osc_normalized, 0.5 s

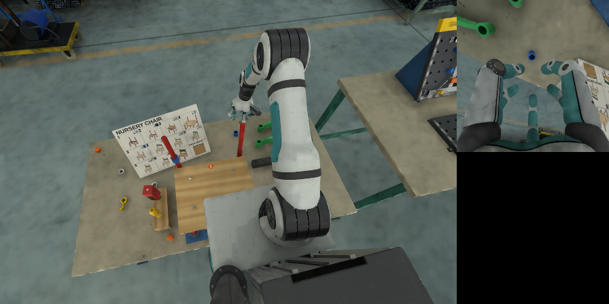R 644 -27 192, 3 10 -99, 36 93 11, 56, tips 0 -36 147, 35 -11 147, 22 29 147, -21 29 147, -35 -11 147. Base. Head -12 62. Camera 7 173 1033, 46 -10 -88, -21 -98 0

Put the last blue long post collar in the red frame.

[0.038, 0.084, -0.649, -0.142, 0.056, -0.070, 0.28, 0.000, 0.000, 0.000, 0.000, 0.000, 0.000, 0.000, 0.000, 0.000, 0.000, 0.000, 0.000, 0.003, 0.001, 0.000, 0.000, 0.000, 0.000, 0.000, 0.000]
